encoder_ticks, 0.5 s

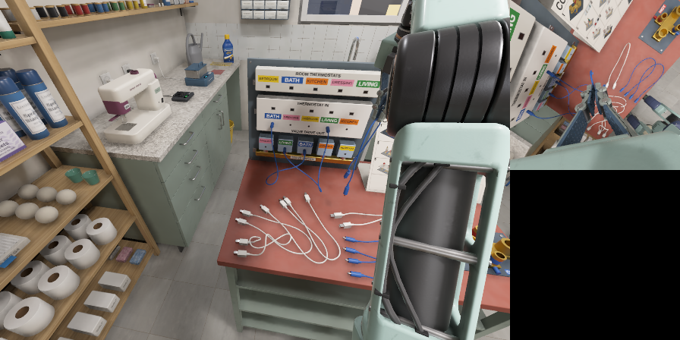R joints -9 27 -31 58 13 87 24, 602 -97 378, 18 -6 -98, -65 -76 -7, 3. Torso joints 370. Base. Camera 4 149 636, 76 13 -64, 17 -99 0
1945,2358,1696,2707,2201,3037,2320,3,370,0,0,2048

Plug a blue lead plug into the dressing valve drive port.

1953,2429,1729,2687,2221,3062,2308,0,370,0,0,2048
